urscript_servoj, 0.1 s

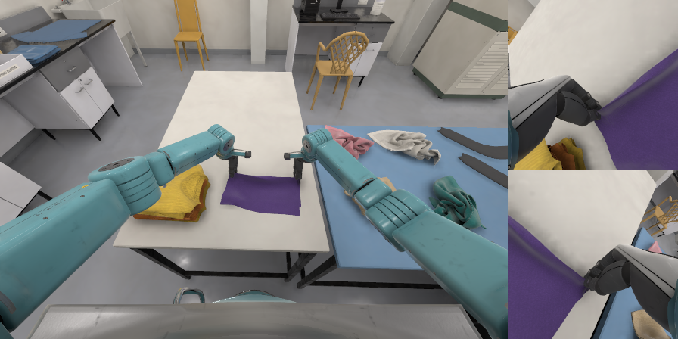R joints 48 12 -41 55 27 -71 28, 559 -172 838, -33 1 -94, 94 -3 -34, 0, tips 17 43 123, 22 52 126, 4 42 123. L joints 64 4 -78 39 53 -59 38, 570 85 839, -34 1 -94, -94 4 34, 0, tips 11 -42 124, 22 -48 125, 3 -50 126. Torso joints 397. Base. Head 0 52. Camera 116 0 1447, 62 0 -79, 0 -100 0
servoj([0.8299, 0.2106, -0.7193, 0.9631, 0.4683, -1.2413, 0.4873]) # right
rq_move(255) # right
set_thumb([0.017, 0.043, 0.123]) # right
set_index([0.022, 0.052, 0.126]) # right
set_middle([0.004, 0.042, 0.123]) # right
servoj([1.1153, 0.0761, -1.3581, 0.6877, 0.9175, -1.0262, 0.6627]) # left
rq_move(255) # left
set_thumb([0.011, -0.042, 0.124]) # left
set_index([0.022, -0.048, 0.125]) # left
set_middle([0.003, -0.050, 0.126]) # left
set_torso([0.397])
set_base([0.000, 0.000, 0.0000])
set_head([0.0002, 0.9062])

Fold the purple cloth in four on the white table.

servoj([0.8761, 0.1606, -0.7185, 0.8027, 0.4771, -1.1673, 0.4381]) # right
set_thumb([0.019, 0.074, 0.106]) # right
set_index([0.018, 0.028, 0.113]) # right
set_middle([0.005, 0.035, 0.118]) # right
servoj([1.1271, -0.0534, -1.3307, 0.4064, 0.9589, -0.9401, 0.5172]) # left
set_thumb([0.020, -0.075, 0.106]) # left
set_index([0.018, -0.024, 0.112]) # left
set_middle([0.005, -0.037, 0.118]) # left
set_head([-0.0015, 0.9064])
